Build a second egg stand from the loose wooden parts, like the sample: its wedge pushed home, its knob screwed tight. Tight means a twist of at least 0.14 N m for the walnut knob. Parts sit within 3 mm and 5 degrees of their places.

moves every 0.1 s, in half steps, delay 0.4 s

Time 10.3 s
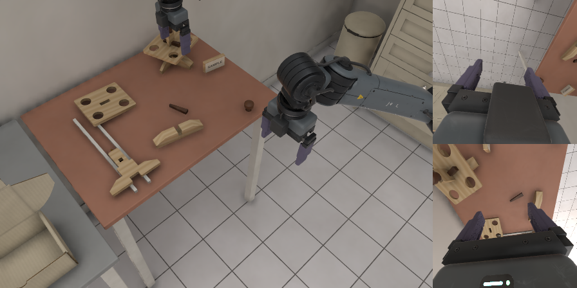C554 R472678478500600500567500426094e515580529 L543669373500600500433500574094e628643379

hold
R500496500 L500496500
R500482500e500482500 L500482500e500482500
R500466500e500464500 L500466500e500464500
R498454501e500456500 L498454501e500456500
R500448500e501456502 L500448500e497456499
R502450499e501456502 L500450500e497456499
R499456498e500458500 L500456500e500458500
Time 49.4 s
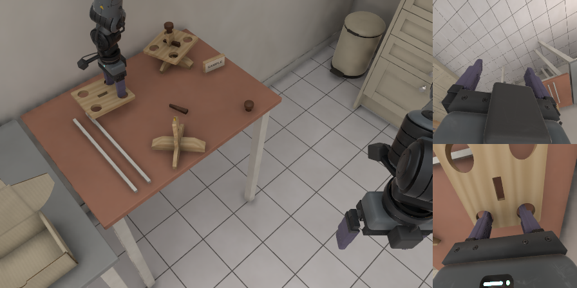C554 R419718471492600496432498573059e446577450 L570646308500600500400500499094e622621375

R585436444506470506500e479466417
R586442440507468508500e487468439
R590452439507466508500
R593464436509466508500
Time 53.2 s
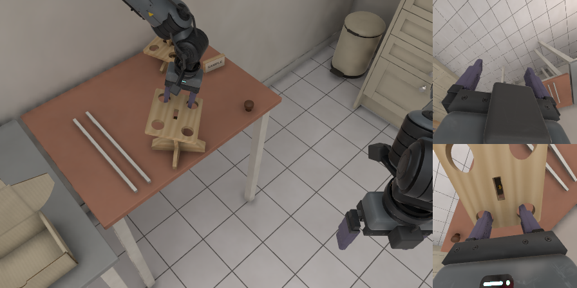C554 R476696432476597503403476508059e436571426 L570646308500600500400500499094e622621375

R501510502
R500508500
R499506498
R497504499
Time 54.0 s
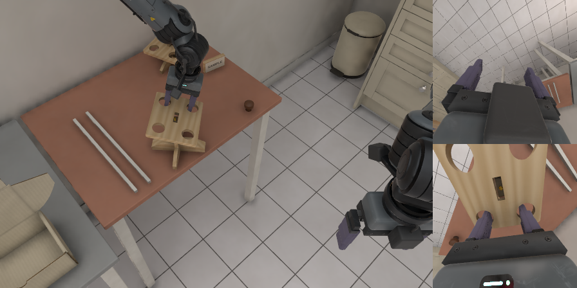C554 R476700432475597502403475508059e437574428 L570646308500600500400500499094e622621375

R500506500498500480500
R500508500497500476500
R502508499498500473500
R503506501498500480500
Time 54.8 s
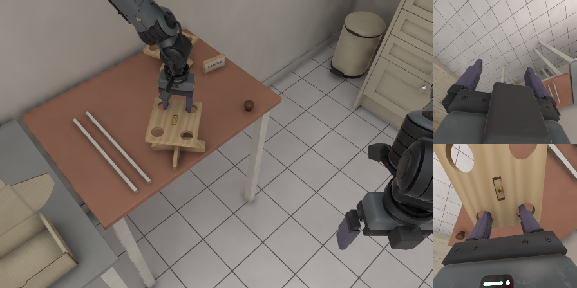C554 R475703432497600500400497508059e435568424 L570646308500600500400500499094e622621375

R500512500
R500526500
R502536499
R500538500
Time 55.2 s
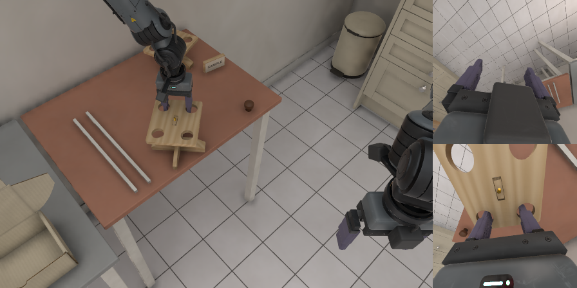C554 R475703432500600501400500508059e435568423 L570646308500600500400500499094e622621375

R498536501
R500532500
R500522500e509518516
R500514500
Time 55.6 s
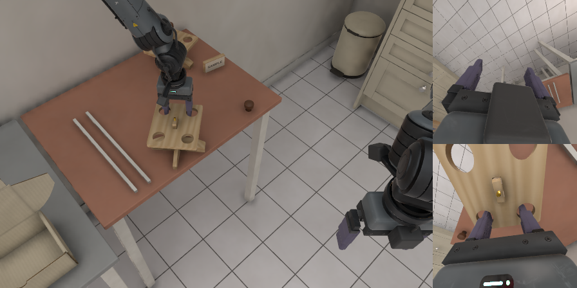C554 R475709432500600500400500508059e437574426 L570646308500600500400500499094e622621375

R498508501
hold
R500502500
hold
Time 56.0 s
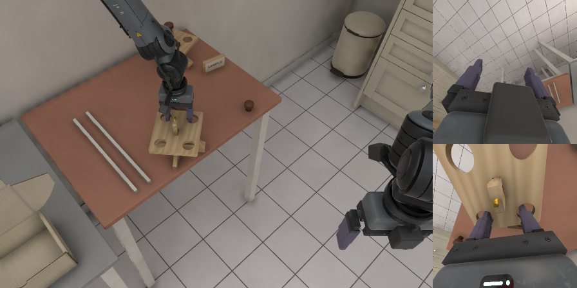C554 R475715432500600501400500508059e439578429 L570646308500600500400500499094e622621375

hold
R500502500500500500515
hold
hold
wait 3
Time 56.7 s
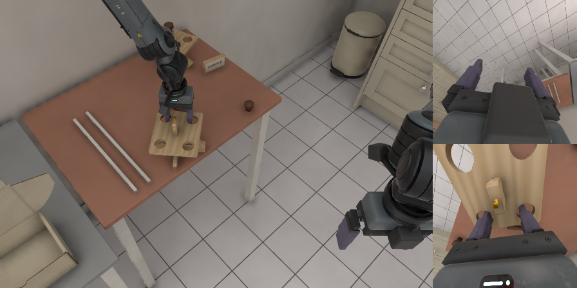C554 R475716432500600500400500508059e439578430 L570646308500600500400500499094e622621375

hold
R500484500
R501462502500502500510
R500450519493506504500
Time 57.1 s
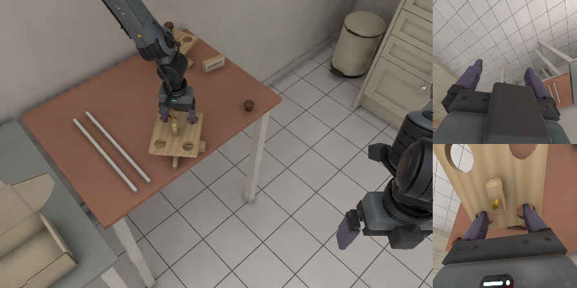C554 R475716432500600500400500508074e439578430 L570646308500600500400500499094e622621375

R500450542483512507500
R500476569474520510500
R496508581466526513500
R498530589464526511500
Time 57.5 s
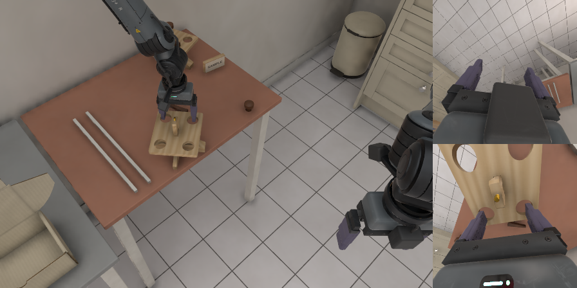C554 R475709433498600498401499510084e437573428 L570646308500600500400500499094e622621375

R497540587462526512500
R496548576463524509500
R500552567469520508500
R497546545476514505500
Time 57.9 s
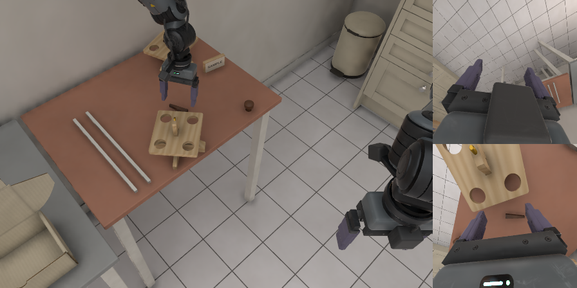C554 R474709450489597477404496528084e445580445 L570646308500600500400500499094e622621375

R496536522486508502500
R495522506494504502500
hold
hold
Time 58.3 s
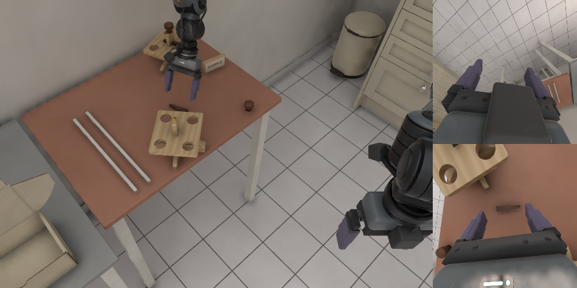C554 R474720464479588458410499543084e467594463 L570646308500600500400500499094e622621375

hold
hold
R496516493498500501500
R491530486
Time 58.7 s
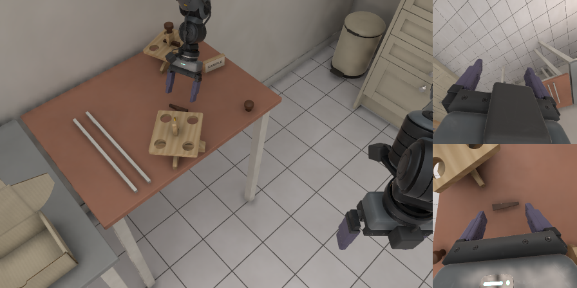C554 R473722465478587456410500544084e471597465 L570646308500600500400500499094e622621375

R492536481
R490534482
R491528486
R495520489
hold
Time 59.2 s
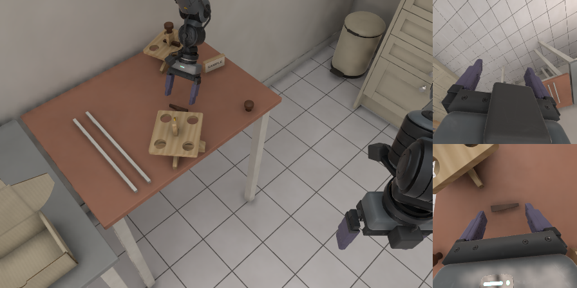C554 R472727463478586455410500544084e474601464 L570646308500600500400500499094e622621375

hold
R501500502500500500460
R500500500500500500460
R502500499500500500460
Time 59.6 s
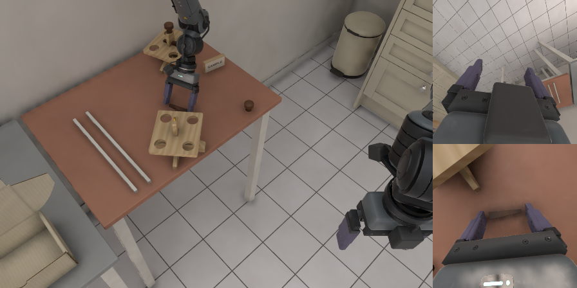C554 R470732460478586455410500544084e477604462 L570646308500600500400500499094e622621375

R500500500
hold
R500500500500500500460
R500500500500500500490
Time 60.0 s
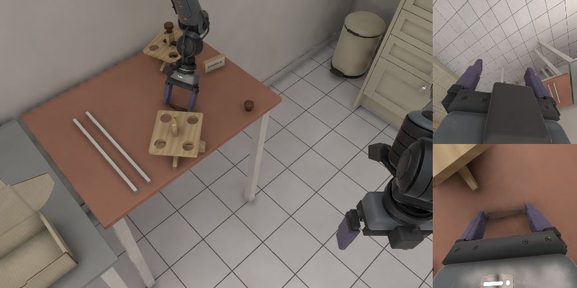C554 R471732460478586455410500544084e477604462 L570646308500600500400500499094e622621375

R500500500500500500490
R500500500500500500490
hold
hold
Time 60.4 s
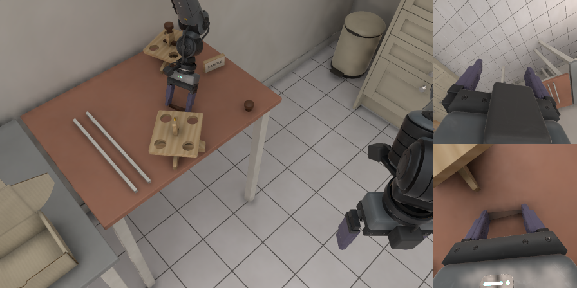C554 R471732460478586455410500544069e477604462 L570646308500600500400500499094e622621375

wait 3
R504480507
R508460512497504499500
R507442508491516490500
R506434494483532480500
R503438482477546472500
R504450474470552465500
R506460471469554459500
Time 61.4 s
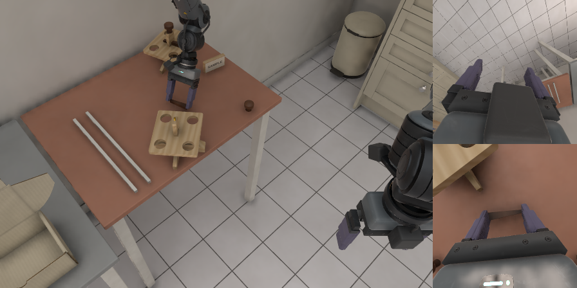C554 R472724461478586454413504549069e472599464 L570646308500600500400500499094e622621375

R503464470470556457500
R503466470470556457500
R503470470471554454500
R505474467471554453500
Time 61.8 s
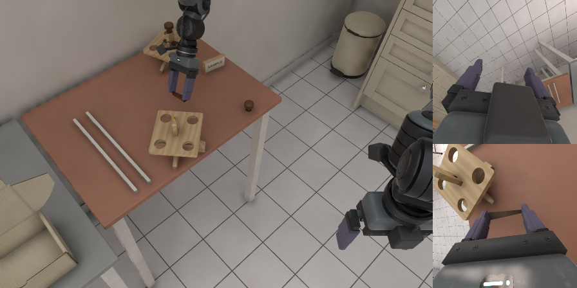C554 R473713457480581445442536574069e467591467 L570646308500600500400500499094e622621375

R503474468472552450500
R503476468471550448500
R501478468471550448500e506498505
R503482468473550446500
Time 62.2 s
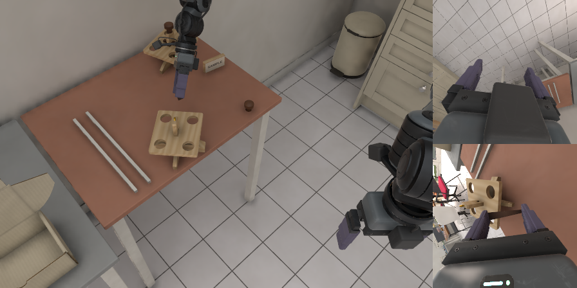C554 R473706450482575436493564576069e467587470 L570646308500600500400500499094e622621375

R502484466474548443500
R503488468474544441500
R503490468473544439500
R503496468475542439500
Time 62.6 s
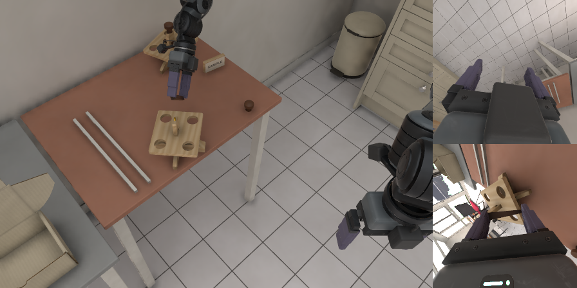C554 R474701442485567427547570554069e468586471 L570646308500600500400500499094e622621375

R503502468475540439500
R501512470478536442500
R502522474482530449500
R500530481487520464500
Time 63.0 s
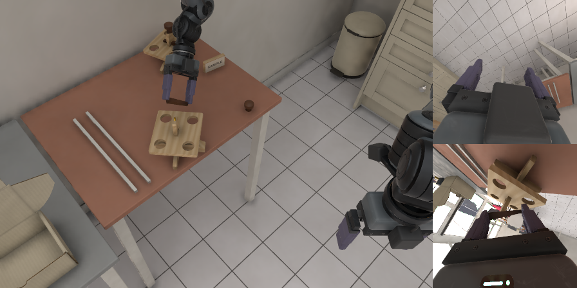C554 R475699435488558419587545519069e472587474 L570646308500600500400500499094e622621375

R501532491494510481500
R501520497498504492500
hold
hold
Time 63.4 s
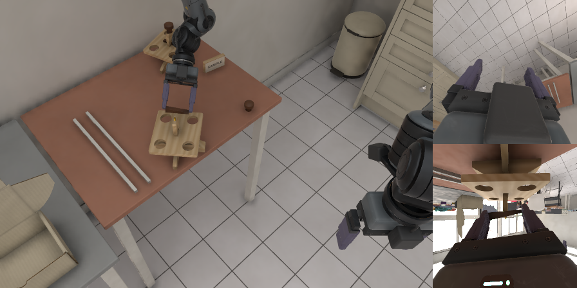C554 R475703430489550414599511494069e480594474 L570646308500600500400500499094e622621375

hold
hold
R498508501
R496518501502500499500
R497524499
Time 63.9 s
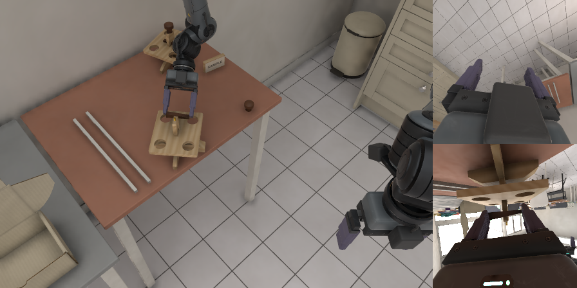C554 R475706429489550414599507492069e482596474 L570646308500600500400500499094e622621375

R499524498
R502520499
R500514500
R498508501
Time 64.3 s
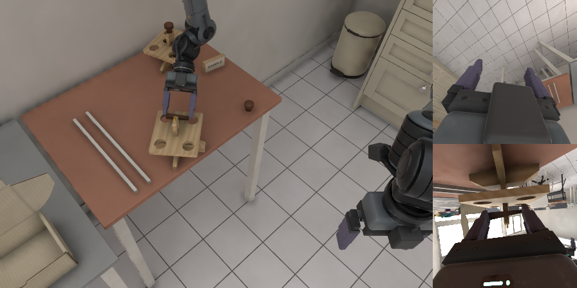C554 R474709429490550414599507492069e484599472 L570646308500600500400500499094e622621375

R500504500
R500502500
hold
hold
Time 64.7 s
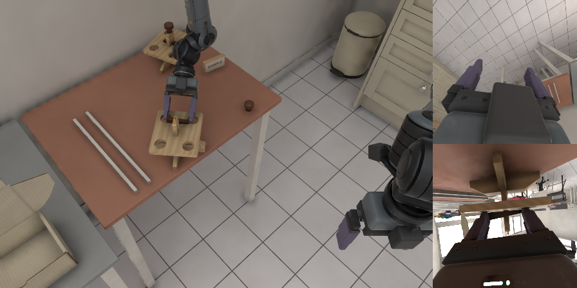C554 R475713429490550414599507492069e487602471 L570646308500600500400500499094e622621375

R500500500500500500510
R500500500500500500509
hold
hold
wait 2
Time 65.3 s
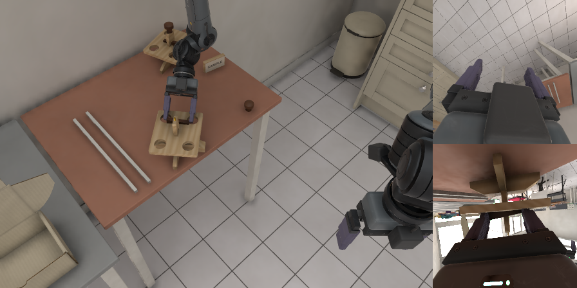C554 R475713429490550414599507492070e488603471 L570646308500600500400500499094e622621375

R500488500
R500466500
R496444499506496506460e430442509
R493428498519488519460e386416491
R493426498530476530462e369404467
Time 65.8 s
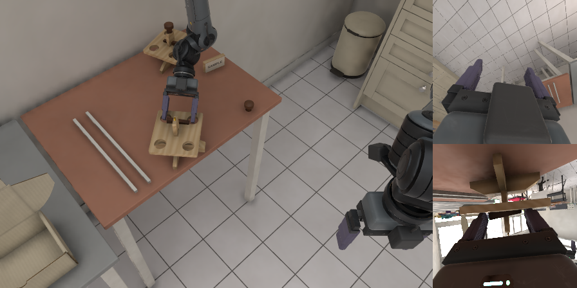C554 R475712429490550414599507492078e487602471 L570646308500600500400500499094e622621375

R496438499540466536500e365414429
R497450497545458536500e373434393
R492458496547454536500e392448372
R491466499549448535500e413452366
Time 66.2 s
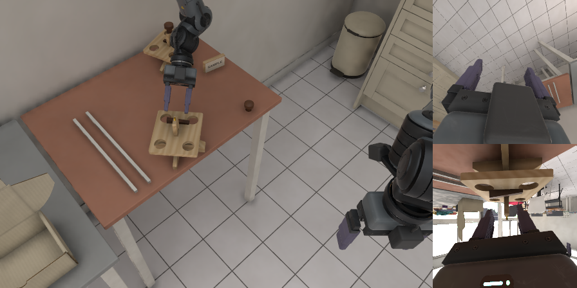C554 R473698429490560421598521503038e465585469 L570646308500600500400500499094e622621375

R487472500549444531500e434448374
R487482500548440527500e451442389
R490492501548436521500
R492510500548436514500
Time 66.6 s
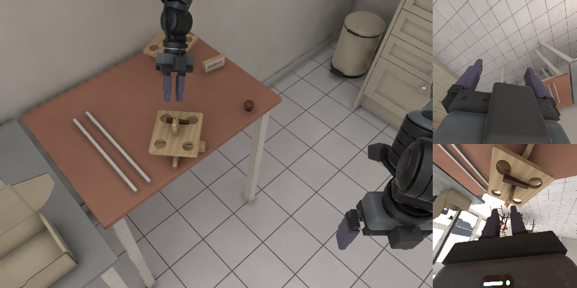C554 R472688429494583444580537546026e441572443 L570646308500600500400500499094e622621375

R492532500547436509500
R494556500541444504500
R494578500530458501500
R496582499518474499500
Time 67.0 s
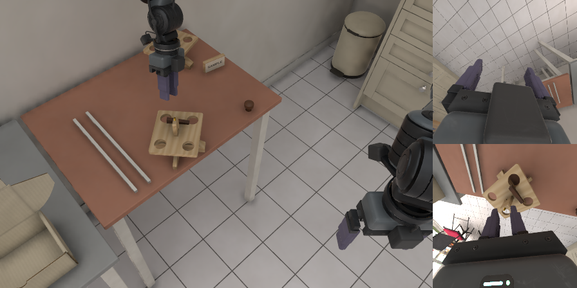C554 R470686429497597476542523588026e433559422 L570646308500600500400500499094e622621375

R500568500510488497500
R502542499506496498500
hold
R499504498
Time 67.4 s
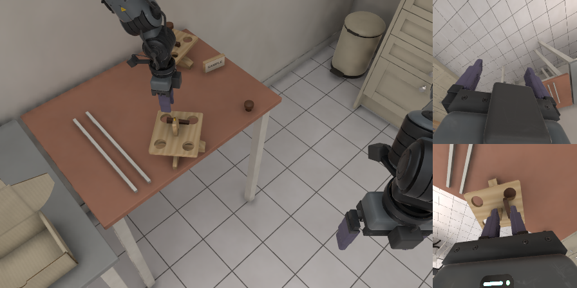C554 R468701429499600498510502599026e433563421 L570646308500600500400500499094e622621375

hold
hold
hold
R497516499
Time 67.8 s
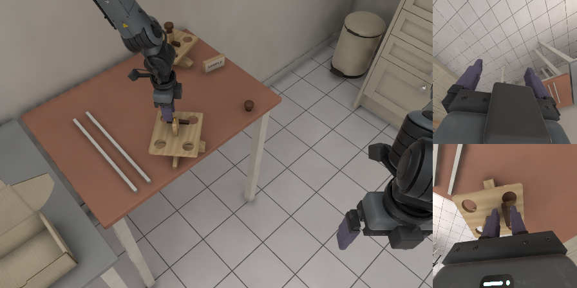C554 R468706429500600500508500600026e434568423 L570646308500600500400500499094e622621375

R497530499
R500532500
R498526501
R497514499
hold
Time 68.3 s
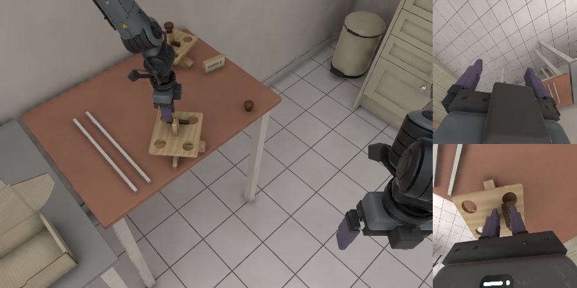C554 R468709429500600500508500600026e435570424 L570646308500600500400500499094e622621375

R500500500
R500500500500500500474
hold
hold
